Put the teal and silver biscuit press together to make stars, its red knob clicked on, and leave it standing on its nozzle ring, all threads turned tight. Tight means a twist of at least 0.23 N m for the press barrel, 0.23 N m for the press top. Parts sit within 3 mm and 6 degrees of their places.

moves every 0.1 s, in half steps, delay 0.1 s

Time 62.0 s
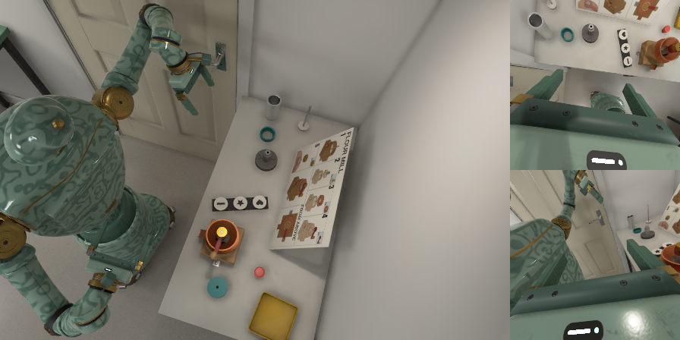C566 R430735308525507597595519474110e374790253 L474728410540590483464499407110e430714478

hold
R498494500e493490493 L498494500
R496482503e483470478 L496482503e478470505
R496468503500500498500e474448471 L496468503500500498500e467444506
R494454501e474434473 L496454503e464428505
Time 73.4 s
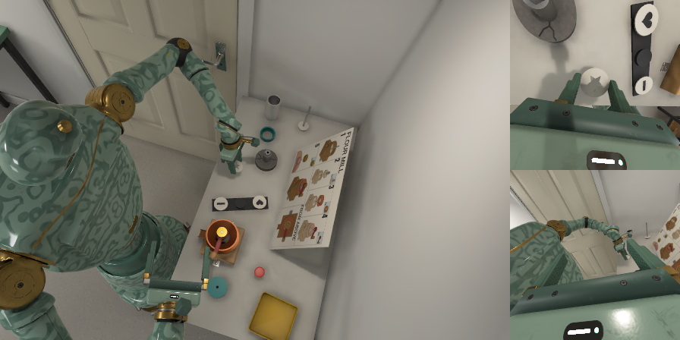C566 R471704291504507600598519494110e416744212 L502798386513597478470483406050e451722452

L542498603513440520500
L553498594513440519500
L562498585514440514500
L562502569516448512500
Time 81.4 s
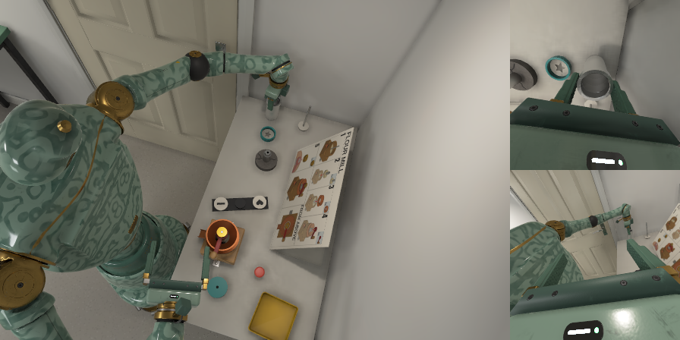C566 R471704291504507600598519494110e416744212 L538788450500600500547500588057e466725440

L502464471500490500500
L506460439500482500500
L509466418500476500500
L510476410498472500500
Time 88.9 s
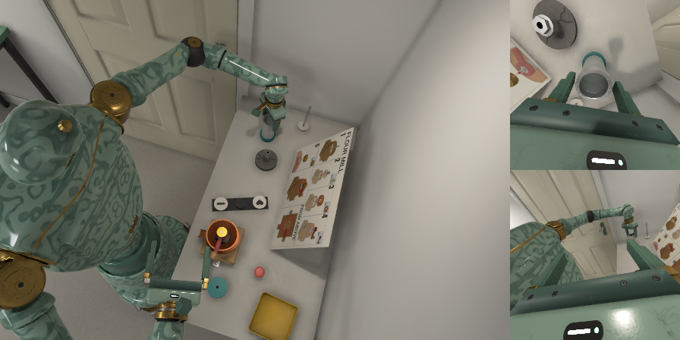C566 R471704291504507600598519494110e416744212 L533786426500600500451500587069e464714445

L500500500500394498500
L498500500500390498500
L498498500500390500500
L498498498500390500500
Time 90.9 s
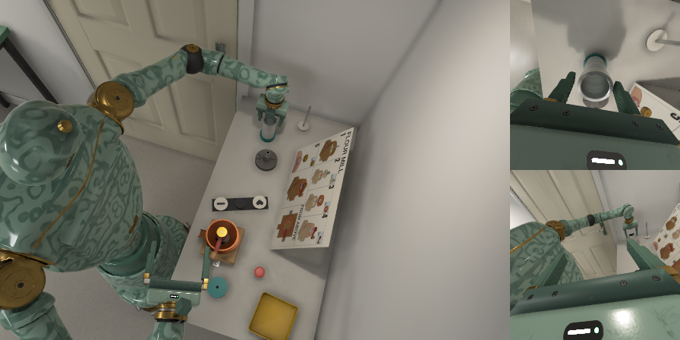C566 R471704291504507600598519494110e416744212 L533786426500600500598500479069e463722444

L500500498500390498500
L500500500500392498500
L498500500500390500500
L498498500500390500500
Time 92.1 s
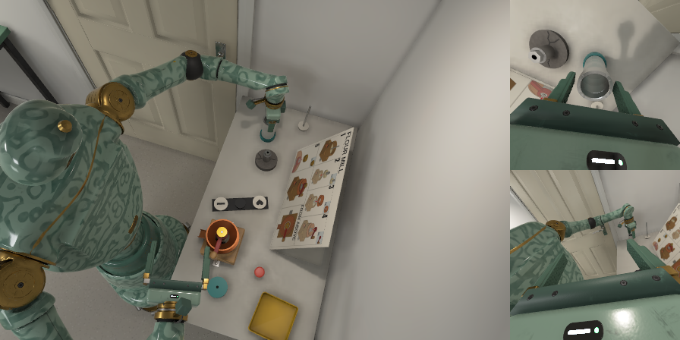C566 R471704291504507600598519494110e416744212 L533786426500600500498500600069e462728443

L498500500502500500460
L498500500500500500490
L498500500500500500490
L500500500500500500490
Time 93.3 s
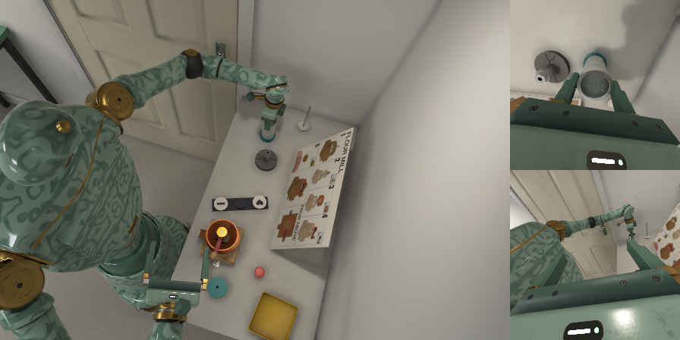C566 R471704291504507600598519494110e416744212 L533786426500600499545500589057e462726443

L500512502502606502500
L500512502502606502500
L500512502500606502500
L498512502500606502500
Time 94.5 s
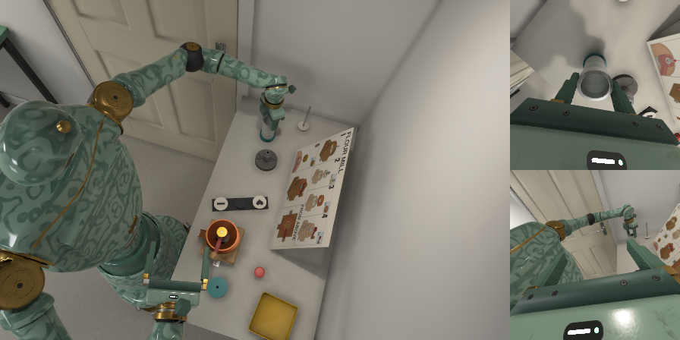C566 R471704291504507600598519494110e416744212 L533786425500600499532499405057e463719445

L500512502502606502500
L500512502502606502500
L498512502502608502500
L499512504502606502500
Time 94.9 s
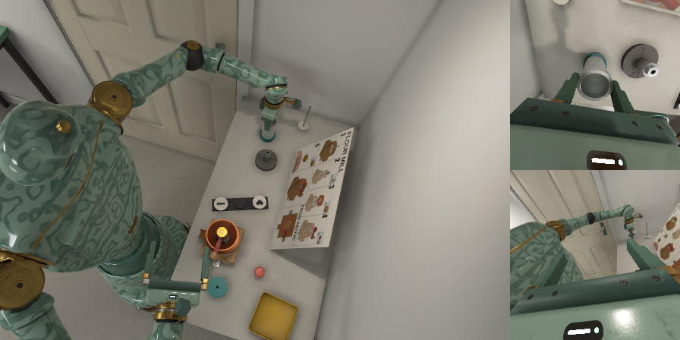C566 R471704291504507600598519494110e416744212 L533786425500600499456500410057e464718445

L498512502502606502500
L498512502502606500500
L498512502500606500500
L500512502500608502500
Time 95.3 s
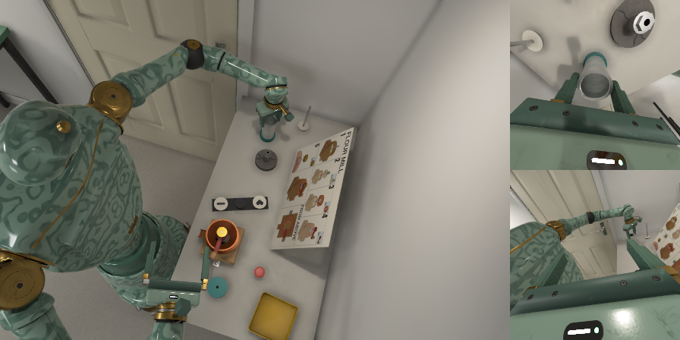C566 R471704291504507600598519494110e416744212 L533786425500600500405500467057e464717445

L500512502502608502500
L498512502500606500500
L498512502500606500500
L498512502502606502500
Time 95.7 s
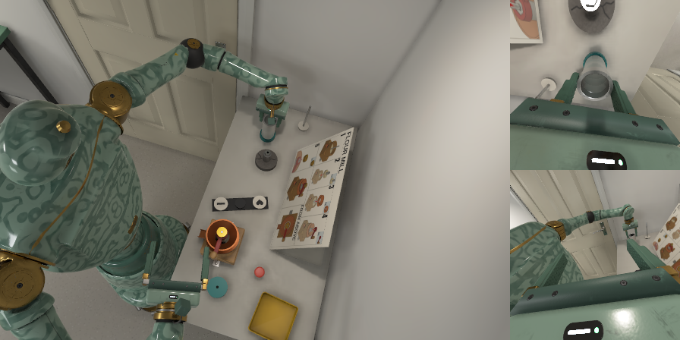C566 R471704291504507600598519494110e416744212 L533786425500600500410501544057e464715445

L498512502500598502500
L498512502500562502500
L498512502502524502500
hold
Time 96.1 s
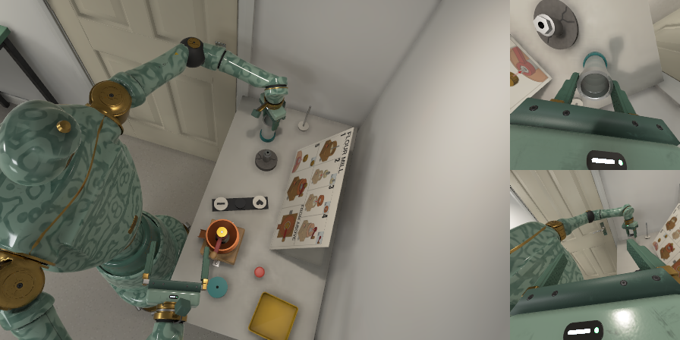C566 R471704291504507600598519494110e416744212 L533786425500600500455501589057e464715445

L498512502500502500500
hold
hold
L498504502
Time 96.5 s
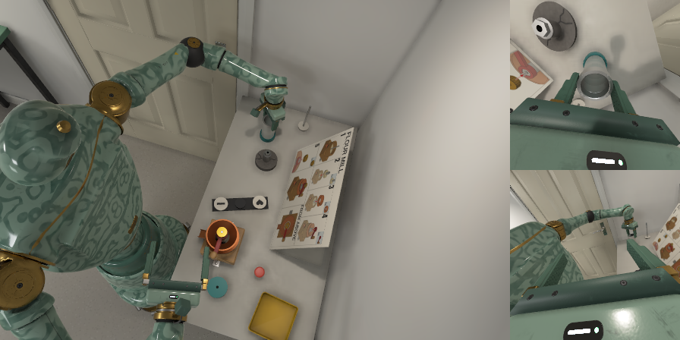C566 R471704291504507600598519494110e416744212 L533786425501600500457501590057e464714445

L498500502500500502515
L498498502
L498494500
L498478500
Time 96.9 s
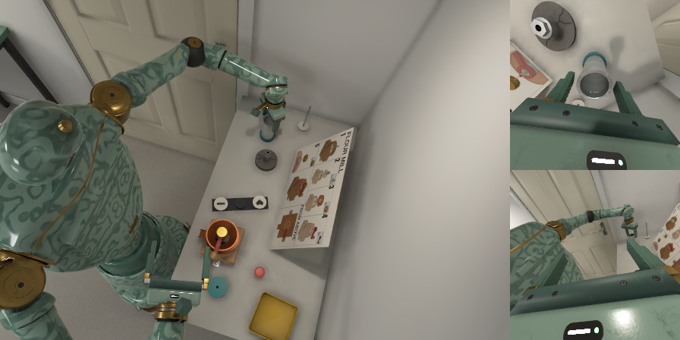C566 R471704291504507600598519494110e416744212 L533786426500600500457500590072e464714445

L500462500500496498500
L502438500499480496500
L506416499499458492468
L508404503498434486500
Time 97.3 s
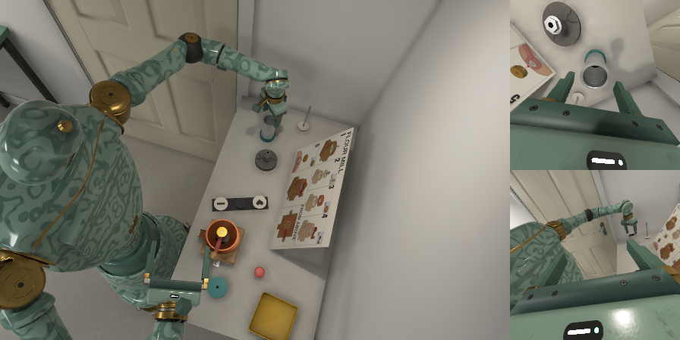C566 R471704291504507600598519494110e416744212 L533776426502600500448501585072e463712447

L512404502496420482500
L514408502491412481500
L519412504487410481500
L527422508485412480500
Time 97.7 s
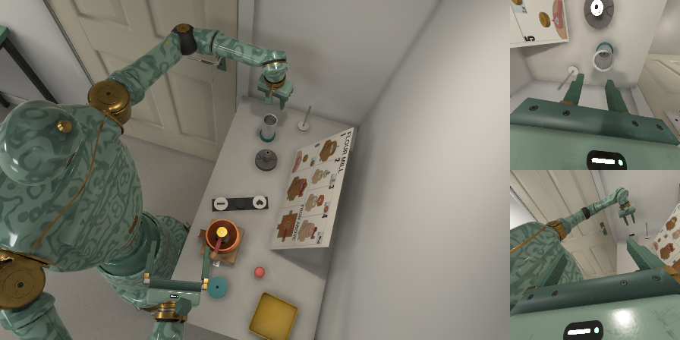C566 R471704291504507600598519494110e416744212 L536755426515599501410514541040e459706450

L538434513483412480500
L555452519479414481500
L568470523475414479500
L576490526473414477500
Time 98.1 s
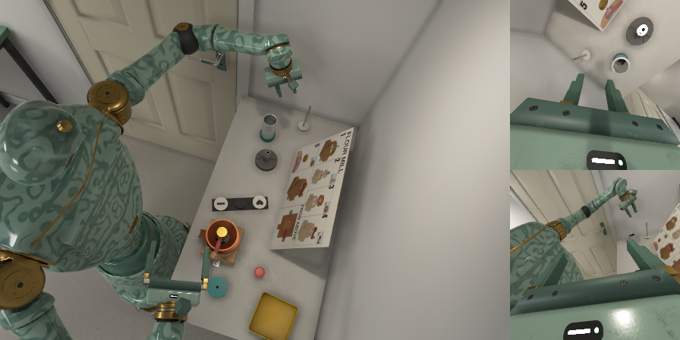C566 R471704291504507600598519494110e416744212 L546743430529596501407528475040e460705449

L578506528471416478500
L570524525469418478500
L557544521465418478500
L542564515463420477500
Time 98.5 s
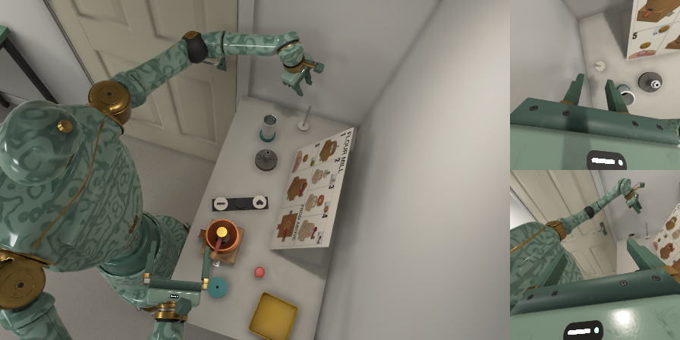C566 R471704291504507600598519494110e416744212 L562745435542591501445526420040e467708444

L528578510461424477500
L519580506465436478500
L515572504472452484500
L512552500485474490500
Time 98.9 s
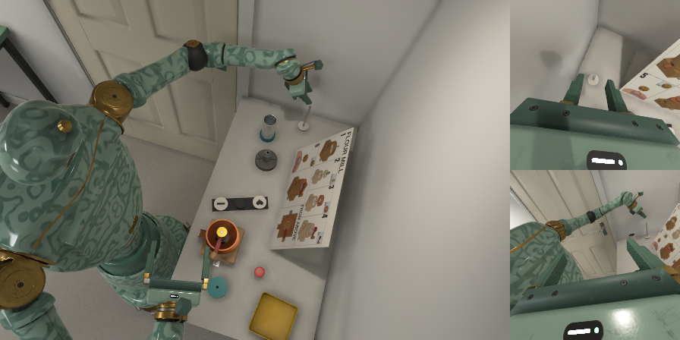C566 R471704291504507600598519494110e416744212 L568761437554584502496505400040e466717443

L508532499
L502516500
L500508500500500500500
hold
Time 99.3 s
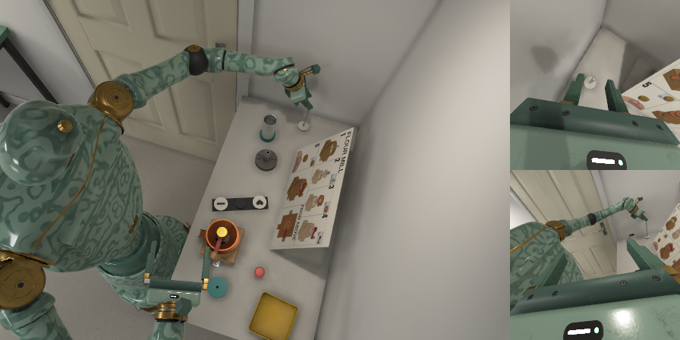C566 R471704291504507600598519494110e416744212 L569768437556583502503500400040e466720442

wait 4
L498498500
hold
hold
hold
L502512500
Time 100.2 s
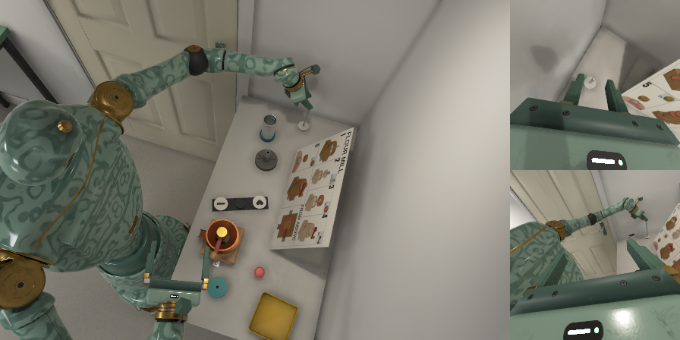C566 R471704291504507600598519494110e416744212 L569768437556583502503500400040e466721442

L506526499
L510542499
L512550500
L510540501
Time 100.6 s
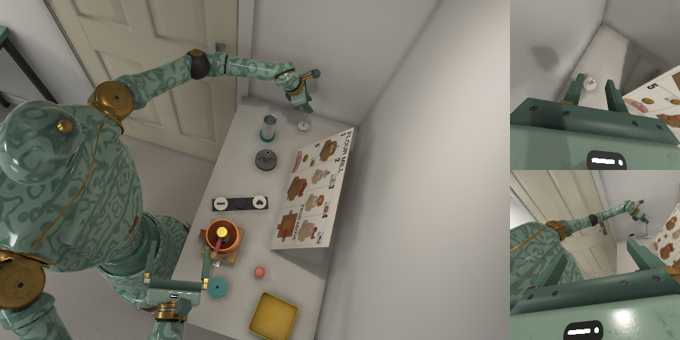C566 R471704291504507600598519494110e416744212 L571775437556583502503500400040e467723440

L506522501
L502508502
L500502500
hold
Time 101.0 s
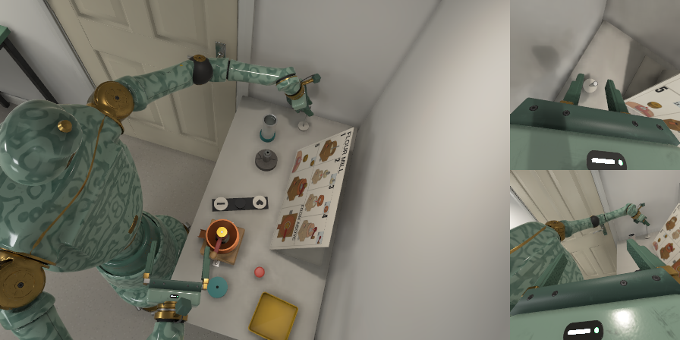C566 R471704291504507600598519494110e416744212 L572779437556583502503500400040e469726437

hold
L500500500500500500460
hold
hold
hold
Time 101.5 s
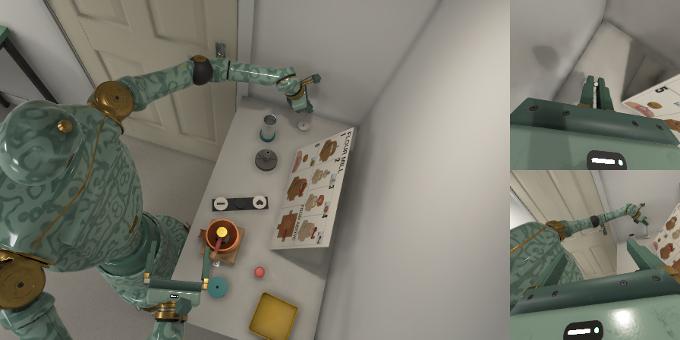C566 R471704291504507600598519494110e416744212 L572780437556583502503500400007e469726437

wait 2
L498482500
L498460500500502500500
L494428497500508500500
L487406496500516502500
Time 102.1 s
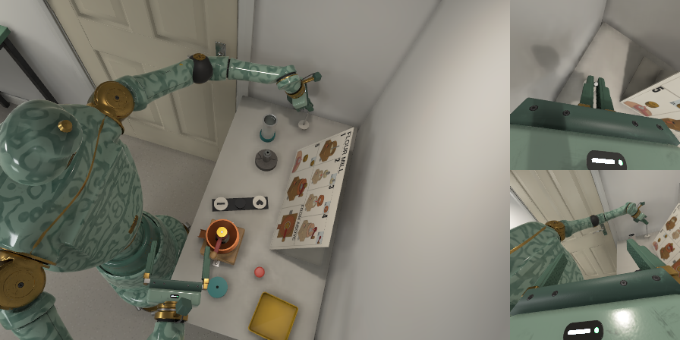C566 R471704291504507600598519494110e416744212 L572776437556583502503500400007e469724438

L479392495501524504500
L471392494499528504500
L450404490498530502500
L428420487498532500500
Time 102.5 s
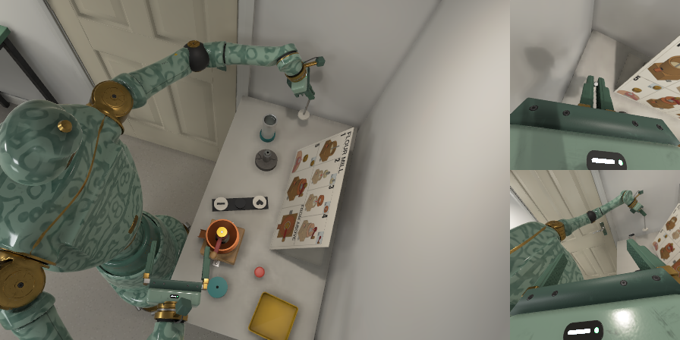C566 R471704291504507600598519495110e416744212 L568754436554584494487501401007e466715443

L407446486498532500500
L393472486498530500500
L385488485498528500500
L385496485498528498500
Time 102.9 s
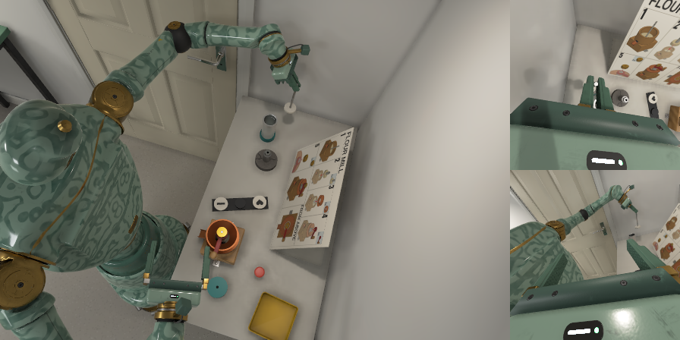C566 R471704291504507600598519495110e416744212 L550743433551584482466501406007e450707455

L397504485498524498500
L414508489498520500500
L447516493498512500500
L477520497500506500500
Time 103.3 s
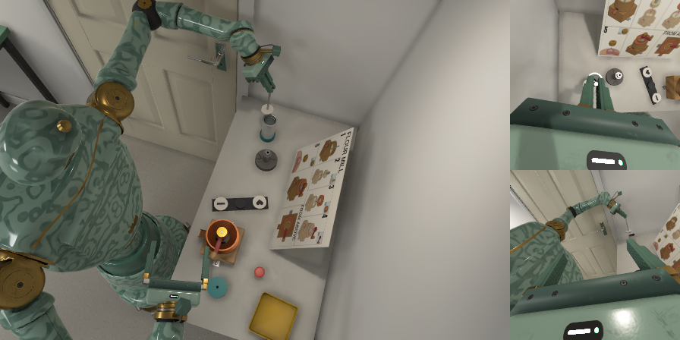C566 R471704291504507600598519495110e416744212 L528743431549583473450501413007e430693462

L496514499
L498506500
hold
hold
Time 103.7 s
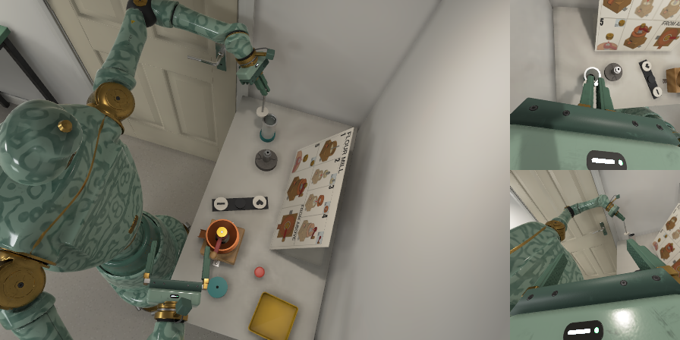C566 R471704291504507600598519494110e416744212 L526746430548583471448500415007e428692462

hold
hold
L509500495
L519502487
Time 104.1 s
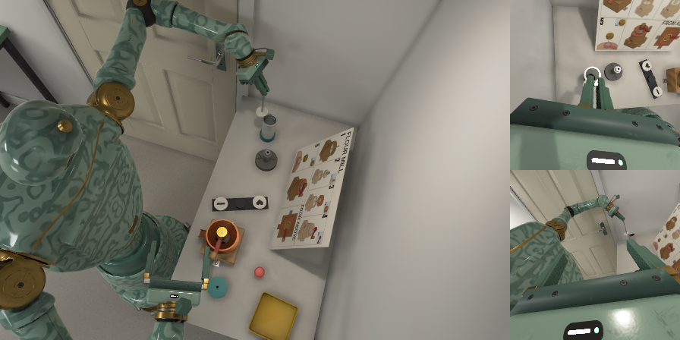C566 R471704291504507600598519494110e416744212 L526746430548583471448501415007e428692462

L527502478
L533502475
L529502478
L518502485
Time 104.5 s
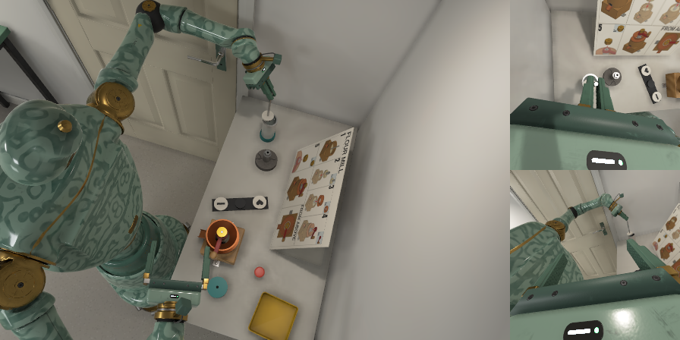C566 R471704291504507600598519494110e416744212 L532747426548583471448500415007e434696461

L507504495
L500510498
L498514500
L500516500
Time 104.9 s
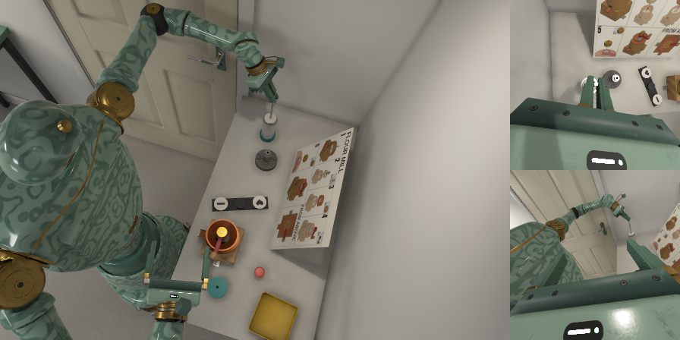C566 R471704291504507600598519494110e416744212 L534749424548583471448500415007e437698461

hold
hold
L498498500
hold
L498502500
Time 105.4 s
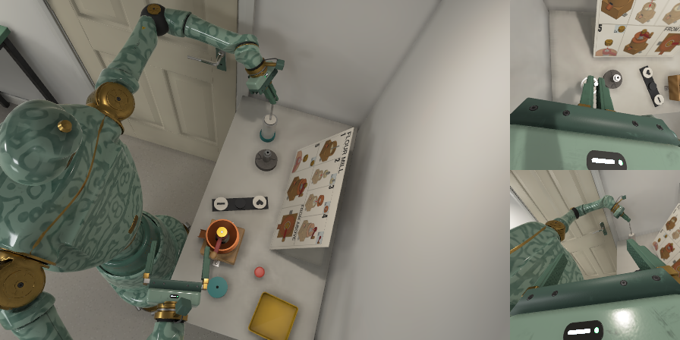C566 R471704291504507600598519494110e416744212 L534751425548583471448500415007e437699461

L498512500
L500526500
L500550500
L498568500
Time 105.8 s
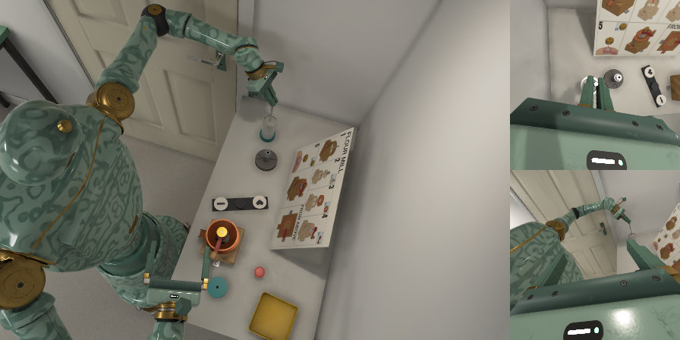C566 R471704291504507600598519494110e416744212 L534755424548583471448500415007e437699460

L498576502
L498574502
L498564500
L498550500
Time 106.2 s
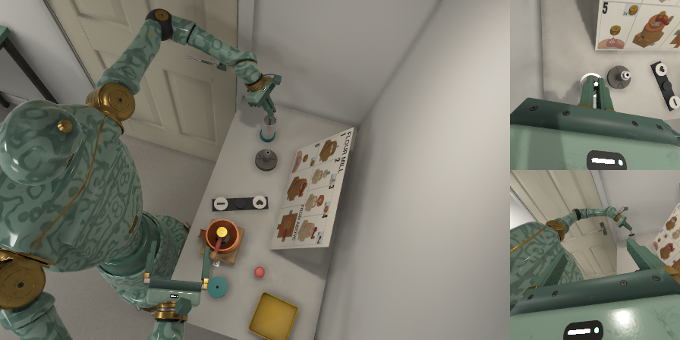C566 R471704291504507600598519494110e416744212 L534771424548583471448500415007e440702460

L498532500
L498518500
L500508500
L500502500500500500523
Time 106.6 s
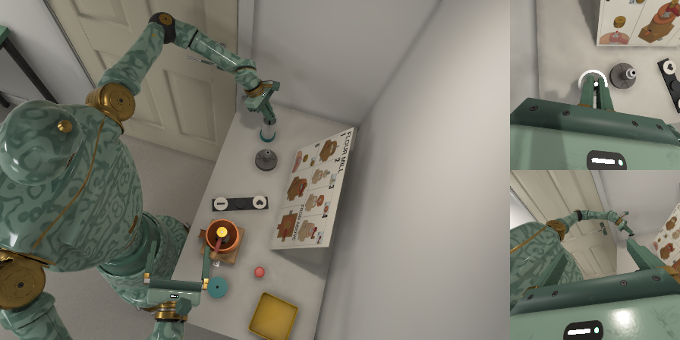C566 R471704291504507600598519494110e416744212 L533778424548583471448500415007e442705459

hold
hold
hold
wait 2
L498482500
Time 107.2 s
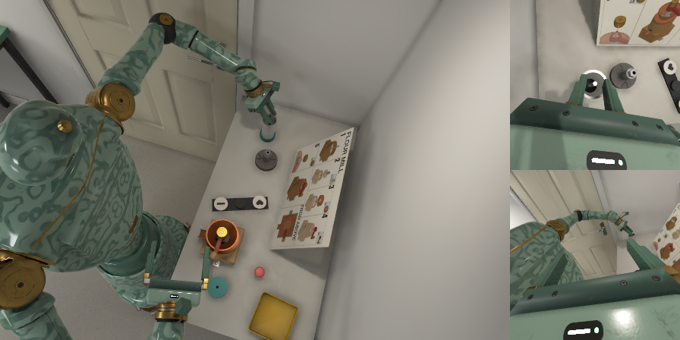C566 R471704291504507600598519494110e416744212 L534778424548583471448500415030e442705459

L499466496
L505454477502502502500
L512454454504504503540
L520472425507506505540
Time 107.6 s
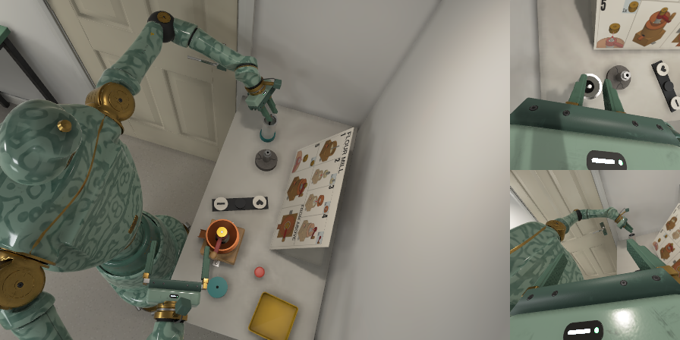C566 R471704291504507600598519494110e416744212 L534771421547583471447501415032e441704459

L528492404507506505540
L530500393507506507522e571546460
L530502393507506507500e574542452
L530500393509506505500
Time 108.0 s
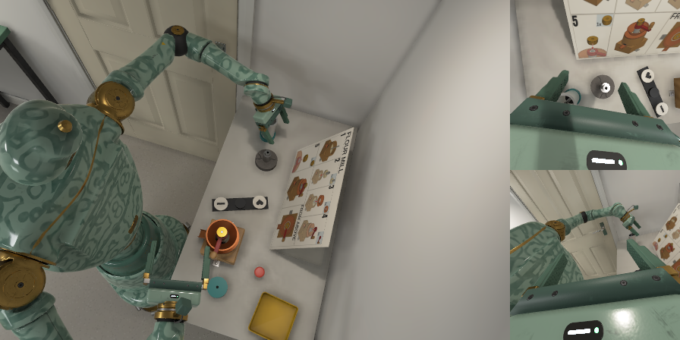C566 R471704291504507600598519494110e416744212 L540768401542587474444503418092e452712454

L524502394509506507500
L520500392509508507500
L514500391507508507500
L504500391507506507500
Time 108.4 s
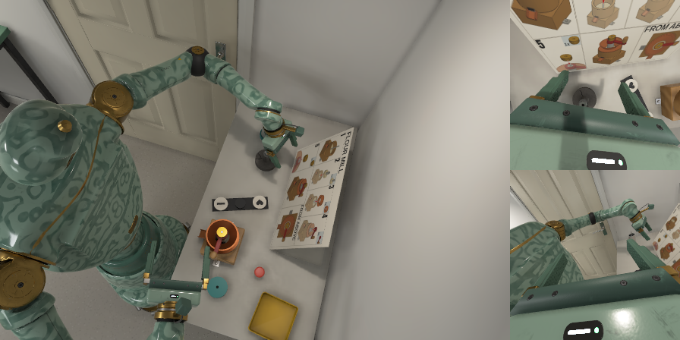C566 R471704291504507600598519494110e416744212 L545769378536590478439505421092e468719441

L494500392509506505500
L484500393509508505500
L474500395507508507500
L470500395507508507500
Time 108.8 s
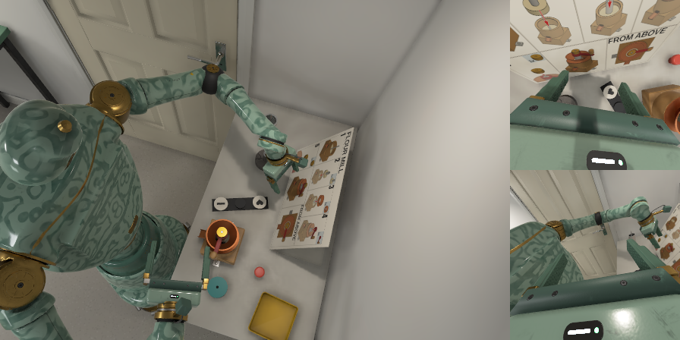C566 R471704291504507600598519494110e416744212 L543769355531593481435507424092e480721425

L468500395507508507500
L468500393507506507500
L466500394507506507500
L466500396505508507500
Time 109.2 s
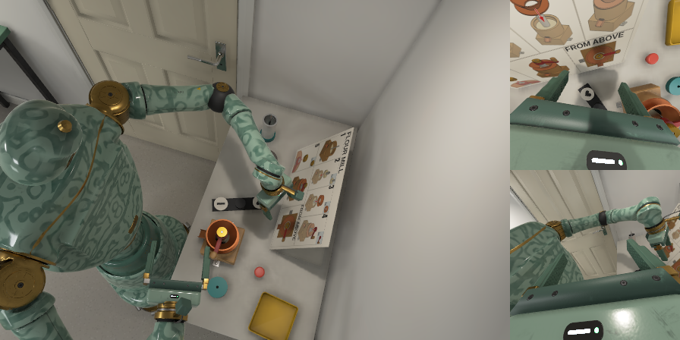C566 R471704291504507600598519494110e416744212 L536769332525596485431507428092e488721408

L468498395505508505500
L468498395507508505500
L468498395507508507500
L468500395505506507500
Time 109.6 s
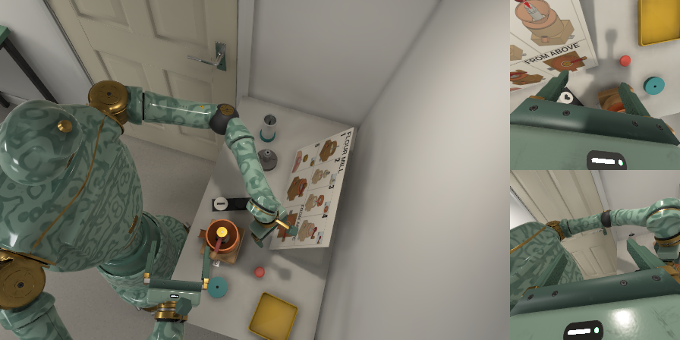C566 R471704291504507600598519494110e416744212 L529769310519597489426507433092e491719387

L466500396505506507500
L459506401505508507500
L449516408505508507500
L437532424505510507500
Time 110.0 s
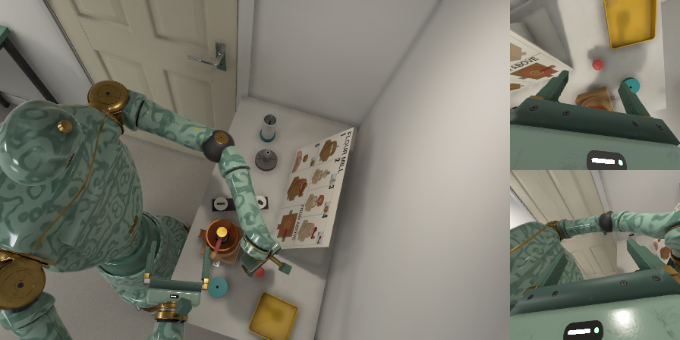C566 R471704291504507600598519494110e416744212 L520770288512599493423505437092e488716363

L426548441505510507500
L419560464505508507500
L415568479505508507500
L414570489505508507500
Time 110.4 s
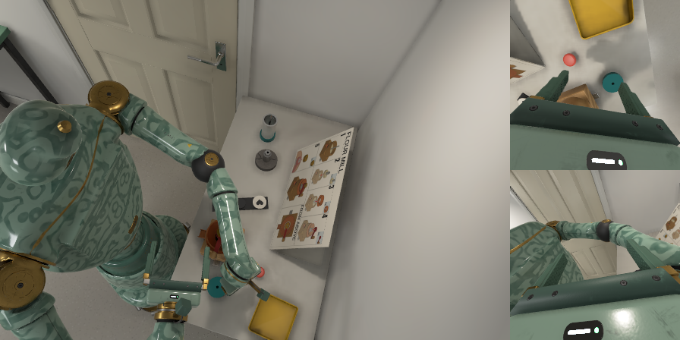C566 R471704291504507600598519495110e416744212 L504781277506600496418503442092e482720350

L416570493505508507500
L430566493503506508500
L447560495503504506500
L470544500
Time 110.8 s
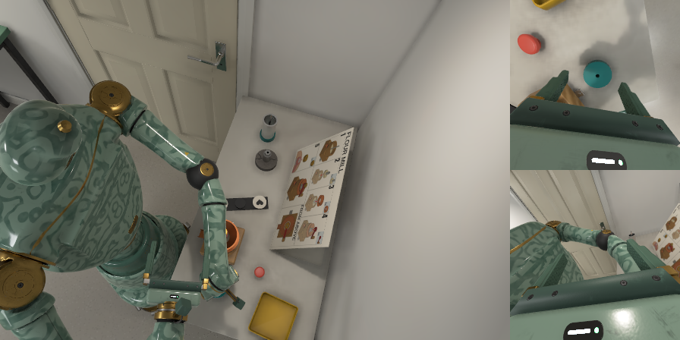C566 R471704291504507600598519494110e416744212 L488796275501600499416500446092e477729347

L490528499
L498514500
L500506500
hold
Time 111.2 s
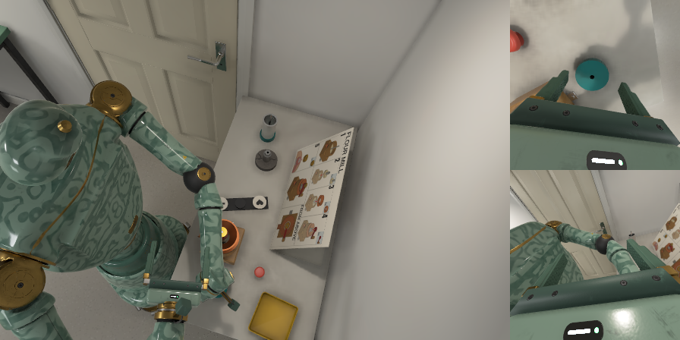C566 R471704291504507600598519494110e416744212 L486802275500600500415500447092e475733346

hold
hold
L501508506
L501520508
L501532508
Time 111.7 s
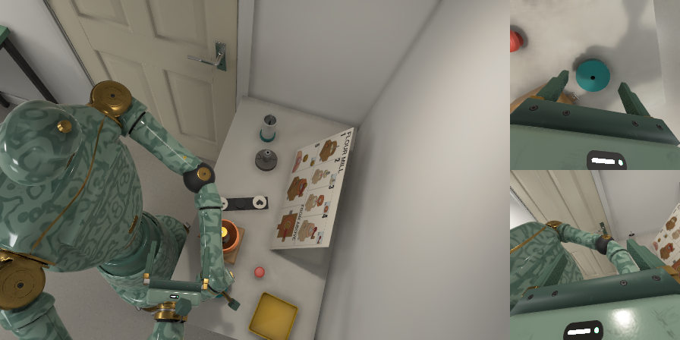C566 R471704291504507600598519494110e416744212 L486803275500600500415500447092e475734346

L501536506
L501530504
L500520502
hold
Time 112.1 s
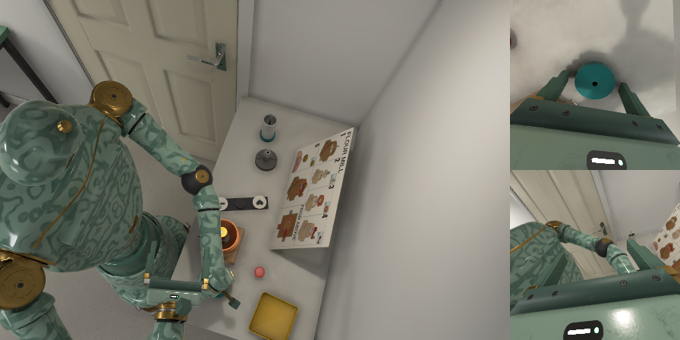C566 R471704291504507600598519494110e416744212 L486810276500600500415500447092e473737346

hold
hold
L500500500500500500460
L500500500500500500460
